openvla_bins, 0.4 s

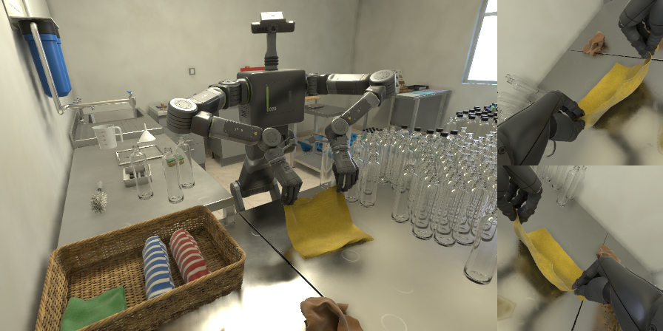R 146 120 921, 2 91 41, 58 32 -75, 0, tips 13 46 125, 22 49 125, 1 51 127, -13 47 122, -28 49 110. L 339 84 987, 4 91 41, -13 -41 90, 0, tips 15 -49 121, 22 -55 126, 4 -54 124, -12 -49 122, -27 -51 109. Base. Camera 604, -4 -92 -38

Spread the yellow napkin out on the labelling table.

117 130 159 134 127 131 0 128 128 128 128 128 128 128 128 128 128 128 128 128 128 128 117 130 160 135 126 129 1 128 128 128 128 128 128 128 128 128 128 128 128 128 128 128 128 128 128
